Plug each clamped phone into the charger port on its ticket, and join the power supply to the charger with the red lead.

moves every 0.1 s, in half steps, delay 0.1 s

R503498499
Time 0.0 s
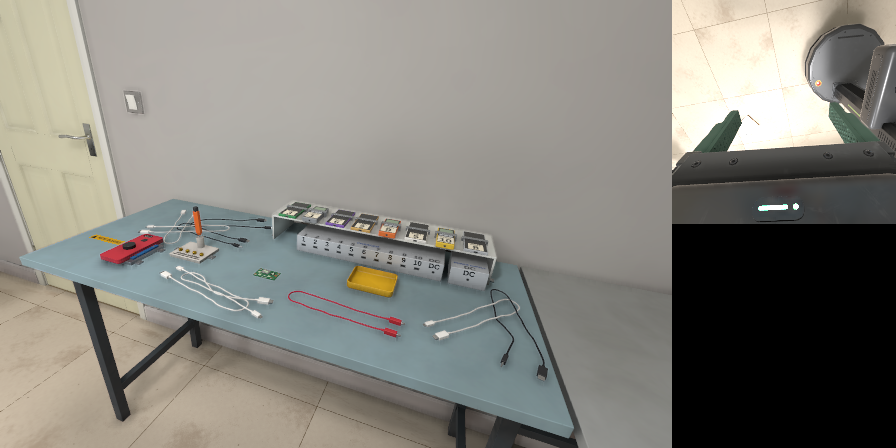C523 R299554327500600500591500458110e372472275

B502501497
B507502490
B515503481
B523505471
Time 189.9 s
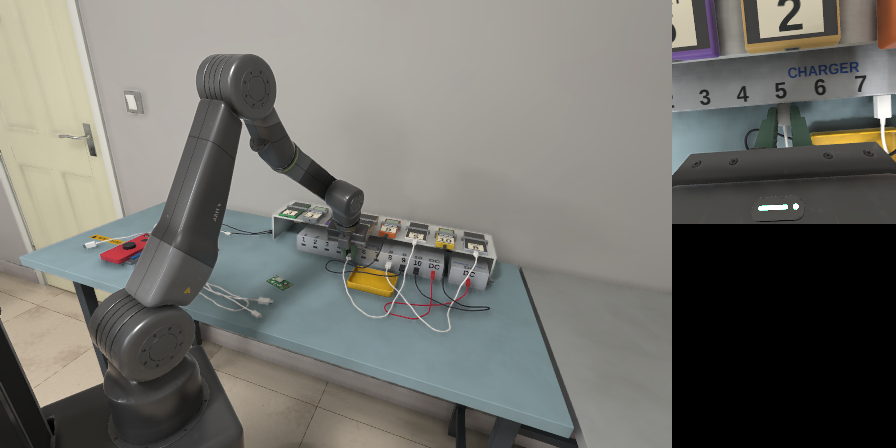C523 R518618468513592538594500467015e459502401

hold
hold
R499498497500500500510
hold
hold
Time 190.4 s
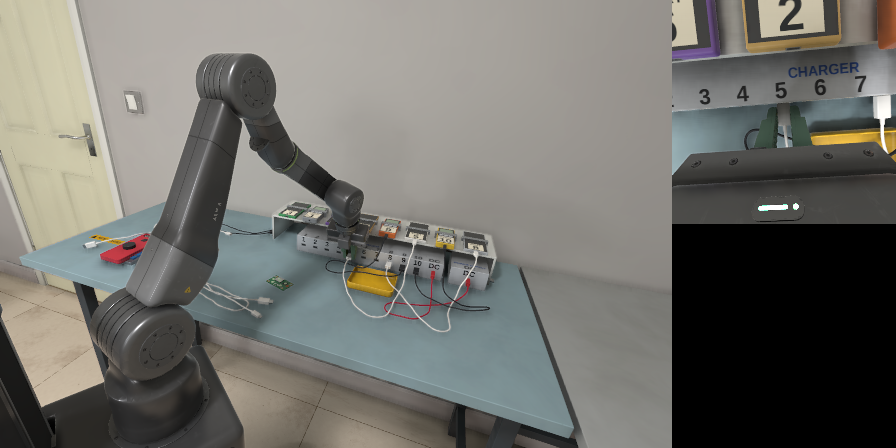C523 R518618468513592538594500467015e458501400

hold
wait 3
R498500499
R496500498
R496498498
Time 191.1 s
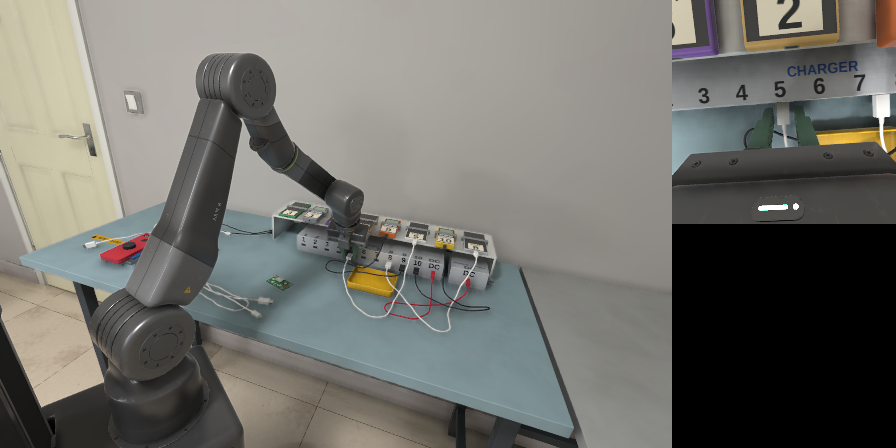C523 R518618468513592538594500467025e458501400

hold
hold
hold
R497484494
R491470486
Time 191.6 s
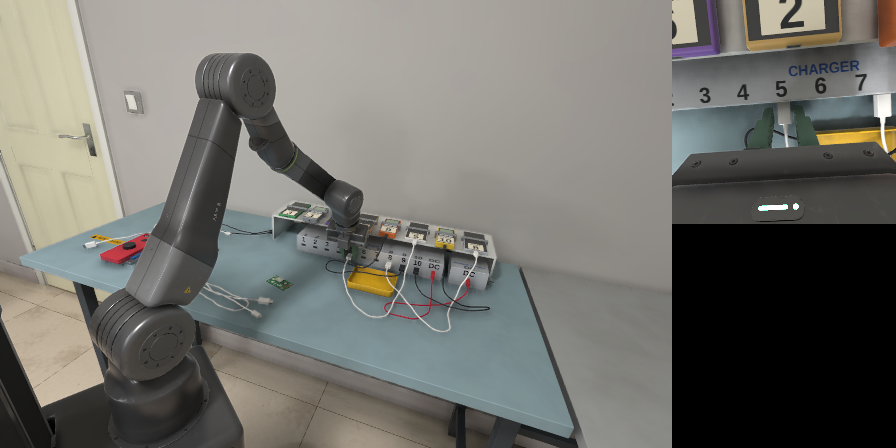C523 R518618468513592538594500467025e458501400

R481456490500506500500
R469448499500514500497
R451442512500522500500
R436442523500530500500
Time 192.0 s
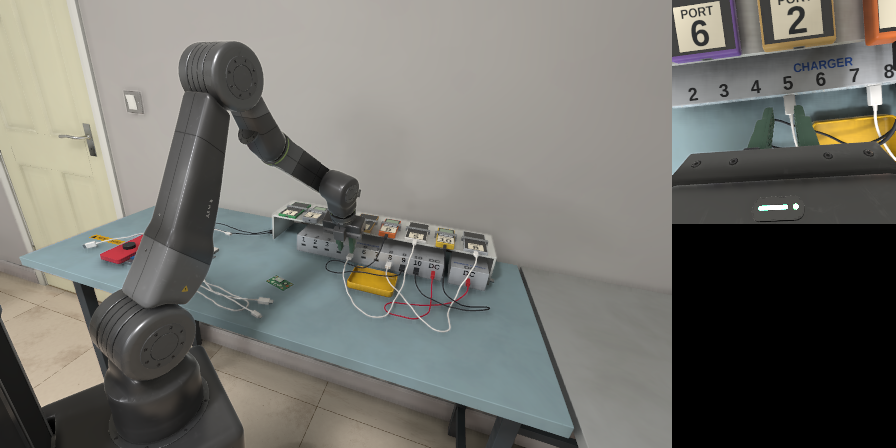C523 R514610466515592537593500463025e453497395

R419440534500538500500
R407442539499542502500
R398450543500548500500
R394462546500552500500
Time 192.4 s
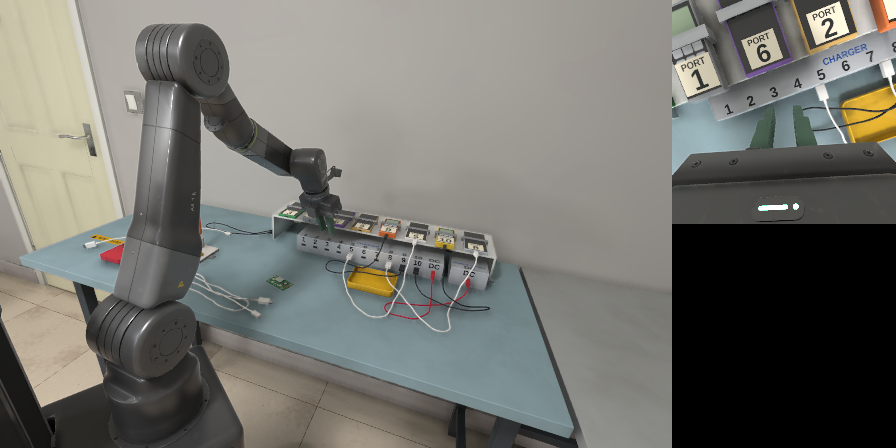C523 R497597473524592531580500440022e440493390

R392478547502552501500
R390488546502552501500
R389494548502554501500
R389498548501554503500
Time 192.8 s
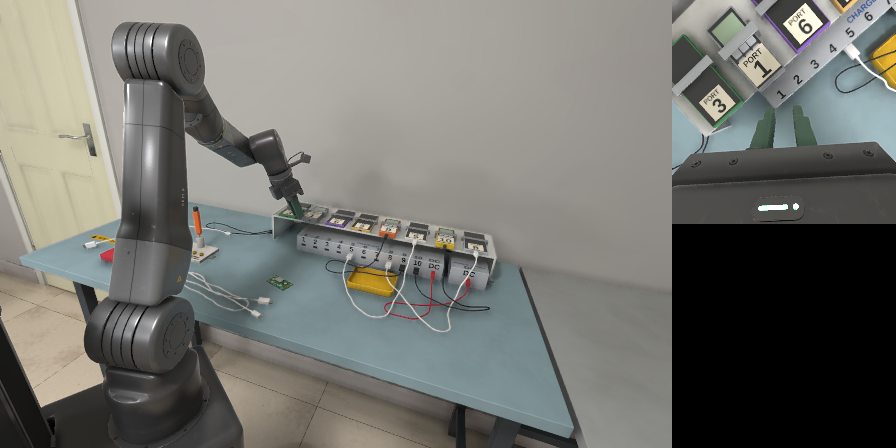C523 R474592483534592520552499415022e431494394

R387500547501554503500
R387500547500554500500
R387504547500554500500
R389510548501554503500
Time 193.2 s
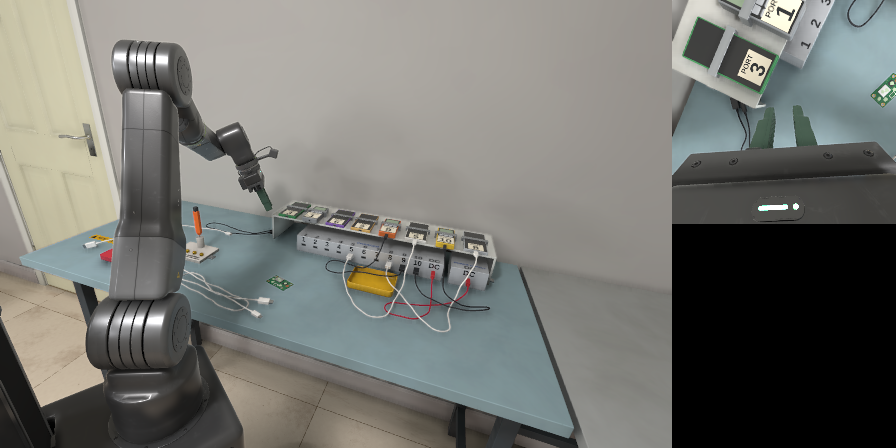C523 R450591494539592505515500401022e421500407

R390520546501554503500
R393532545502552501500
R402546539500546500500
R417556533500538500500
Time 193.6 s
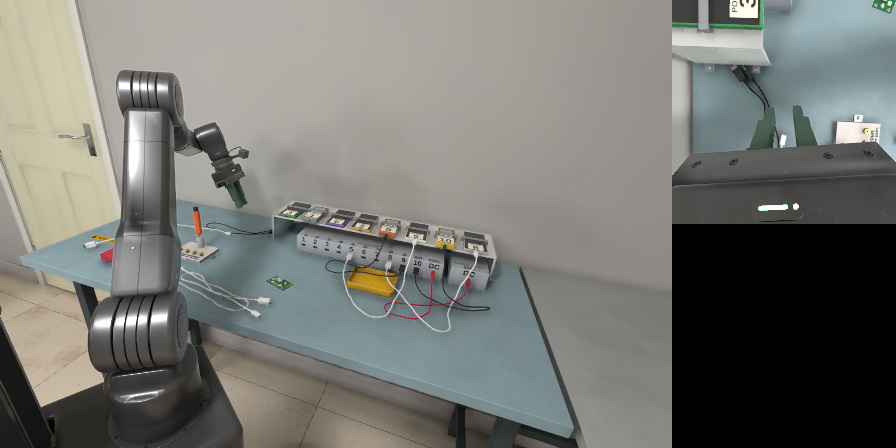C523 R426596504538592490475500403022e410512423

R437558525502530501500
R457554518502522501500
R477546508502512501500
R492538502
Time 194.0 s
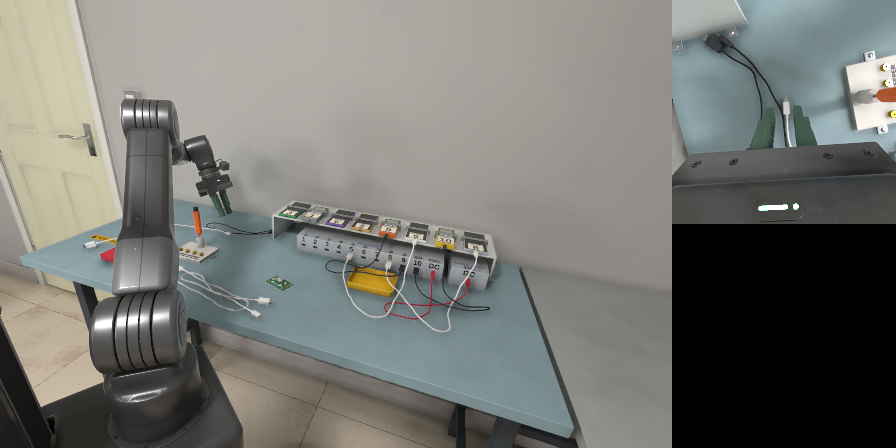C523 R411608510535592482453500412022e402524434

R498520499
R501506498
hold
hold
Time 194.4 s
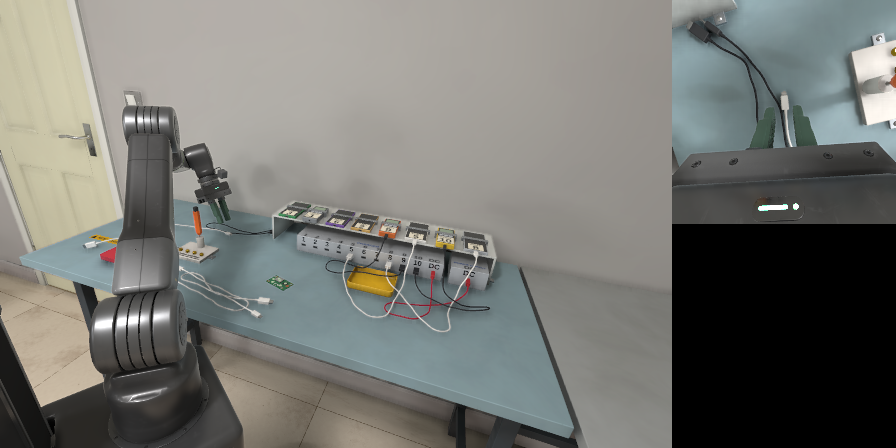C523 R410613511534592481451500413022e401527436

hold
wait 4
R505506496502500505495
R508514493506498510500
R511524492508496515500
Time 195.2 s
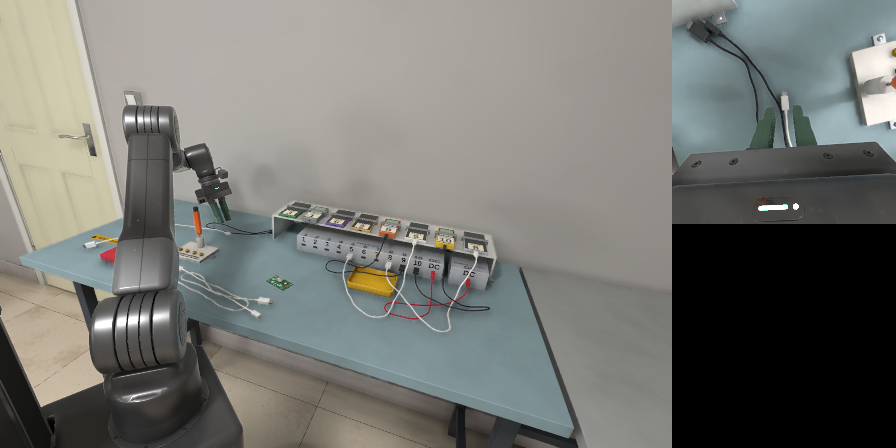C523 R410614511533593482452500413022e402526436

R509532491509496518500
R508532493507498513500
R503526495505500507500
R498516495
